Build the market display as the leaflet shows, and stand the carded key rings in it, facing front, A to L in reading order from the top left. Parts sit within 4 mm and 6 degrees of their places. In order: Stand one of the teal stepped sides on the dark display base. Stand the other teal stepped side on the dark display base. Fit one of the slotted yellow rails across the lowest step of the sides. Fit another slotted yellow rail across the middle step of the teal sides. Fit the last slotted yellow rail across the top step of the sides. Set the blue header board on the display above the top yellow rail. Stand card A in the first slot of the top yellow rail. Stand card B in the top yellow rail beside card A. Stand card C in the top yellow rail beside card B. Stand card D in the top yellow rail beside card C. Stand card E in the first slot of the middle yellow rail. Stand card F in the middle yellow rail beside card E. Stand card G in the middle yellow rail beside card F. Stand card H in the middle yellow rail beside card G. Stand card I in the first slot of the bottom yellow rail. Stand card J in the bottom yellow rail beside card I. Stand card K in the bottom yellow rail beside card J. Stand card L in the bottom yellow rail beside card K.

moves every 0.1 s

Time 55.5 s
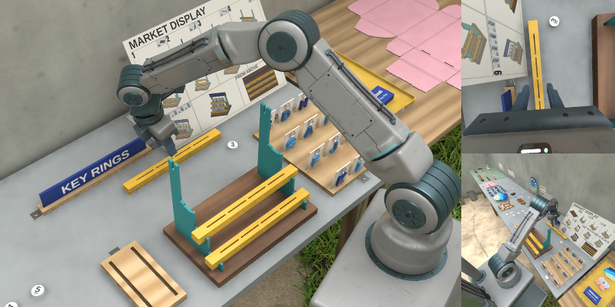C546 R463760510521596517567499426036e527665483

R500514500
hold
hold
hold
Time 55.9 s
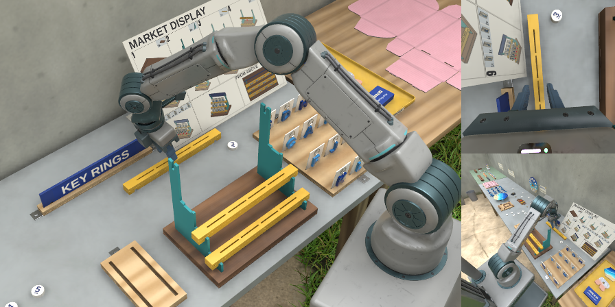C546 R463765510520596517567499426036e526666483

R500511500501500500500
R501521501
R501524501
R500515501
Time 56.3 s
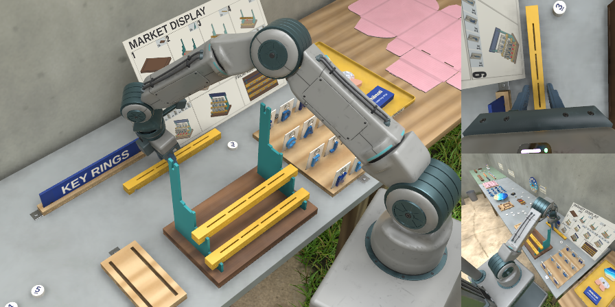C546 R463772511520596518567500426036e524669483

R500507500
hold
R500500500
R500500500500500500464
hold
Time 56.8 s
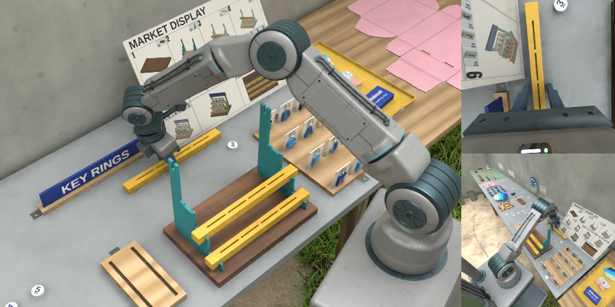C546 R463774511520596518567500426028e523670484

hold
hold
R500497500
R500491500
R501480499
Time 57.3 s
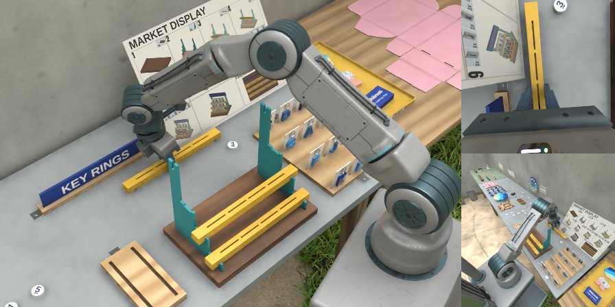C546 R463772511520596518567500426024e524669483

R502468499
R504456495
R508448491
R513445485501500501500
